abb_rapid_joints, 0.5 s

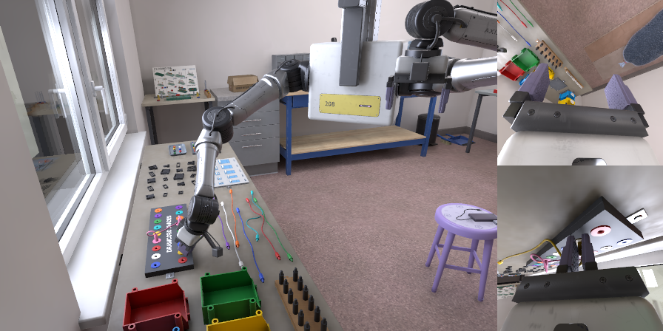R joints 69 26 -107 53 -116 73 -53, 627 -340 38, 3 -46 -89, 100 5 0, 10. L joints 106 51 -81 117 109 -104 69, 429 221 482, 0 0 -100, 0 100 0, 94. Torso joints 354. Base. Camera 1225 250 634, -80 -47 -37, -49 87 -4
T_ROB_R: MoveAbsJ [69.4,25.8,-106.5,52.6,-115.9,73.3,-52.7], vmax, fine, tool0;
T_ROB_R: g_MoveTo 9.5;
T_ROB_L: MoveAbsJ [105.9,50.5,-81.4,116.8,108.9,-103.7,69.3], vmax, fine, tool0;
T_ROB_L: g_MoveTo 94.0;
Set_torso [354.2];
Set_base [0.0,0.0,0.0];

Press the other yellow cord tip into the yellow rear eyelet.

T_ROB_R: MoveAbsJ [69.7,26.0,-106.4,53.0,-115.7,73.5,-52.8], vmax, fine, tool0;
T_ROB_R: g_MoveTo 25.8;
T_ROB_L: MoveAbsJ [105.8,50.5,-81.4,116.8,108.8,-103.6,69.3], vmax, fine, tool0;
Set_base [-0.1,-0.1,0.0];
